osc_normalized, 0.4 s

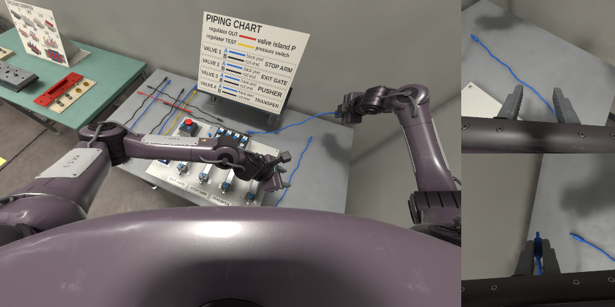R 605 -466 1011, 51 -11 -86, -86 6 -51, 11. L 321 -197 995, 8 -71 -70, -99 -11 0, 44. Base. Head 0 62. Camera 121 -3 1564, 47 0 -88, 0 -100 0

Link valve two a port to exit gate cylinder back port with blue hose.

[-0.197, 0.120, 0.443, 0.440, -0.048, 0.097, 1.00, 0.000, 0.000, 0.000, 0.000, 0.000, 0.000, 0.19, 0.000, 0.000, 0.000, 0.000, 0.000]
